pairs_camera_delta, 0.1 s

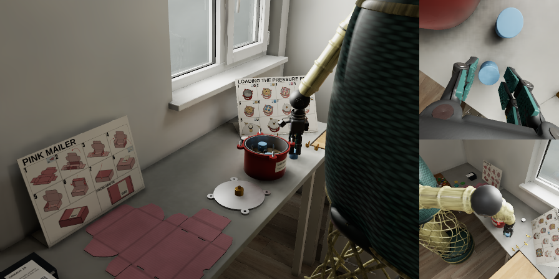R 383 38 1662, 0 90 43, 13 -43 89, 48. Base. Camera 810, 0 -90 -44

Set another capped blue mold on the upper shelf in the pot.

position x=+0 y=+10 z=+5 rotation rx=+0.2 ry=-0.1 rz=+0.1 | base forward=+0 left=+0 turn_left=+0.0
